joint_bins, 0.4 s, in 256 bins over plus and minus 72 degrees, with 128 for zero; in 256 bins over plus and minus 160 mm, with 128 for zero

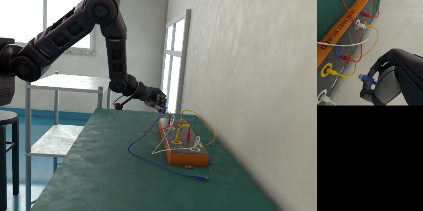R joints 22 135 -77 135 -3 -55 75, 205 -591 158, -18 -85 -50, 98 -20 0, 3, tips 16 27 91, 16 47 92, 6 38 52, -8 37 47, -19 35 43. Torso joints 585. Base. Camera -795 -643 376, 98 8 -20, 10 -99 9

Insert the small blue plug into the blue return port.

139 113 118 104 90 153 136 1 129 135 122 130 122 122 128 128 128 128 128 128 128 128 128 128 128 128 128
